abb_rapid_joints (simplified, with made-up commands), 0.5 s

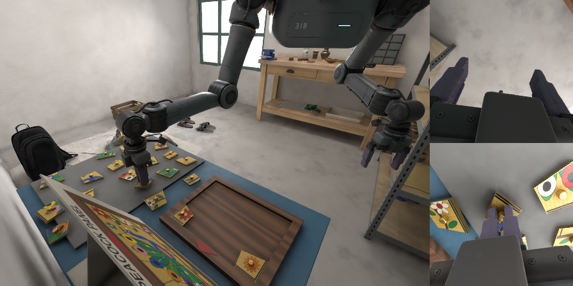R joints 11 10 42 76 -2 -91 0, 393 -570 40, 0 0 -100, -65 -76 0, 11. L joints -40 -4 3 127 15 -87 -20, 199 276 52, 0 0 -100, 0 -100 0, 94. Torso joints 489. Base. Camera 901 -246 496, -86 -12 -49, -14 99 0
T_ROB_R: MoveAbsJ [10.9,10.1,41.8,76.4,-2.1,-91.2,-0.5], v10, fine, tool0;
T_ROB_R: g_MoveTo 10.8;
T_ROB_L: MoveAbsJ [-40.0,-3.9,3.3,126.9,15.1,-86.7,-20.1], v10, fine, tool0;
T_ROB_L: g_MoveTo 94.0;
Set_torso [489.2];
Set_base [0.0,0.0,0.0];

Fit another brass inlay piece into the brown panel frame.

T_ROB_R: MoveAbsJ [10.6,6.4,31.8,84.8,-3.5,-97.2,0.5], v200, fine, tool0;
T_ROB_R: g_MoveTo 0.0;
T_ROB_L: MoveAbsJ [-40.0,-3.8,3.2,126.9,15.2,-86.7,-20.0], v10, fine, tool0;
Set_base [0.0,-0.2,0.0];
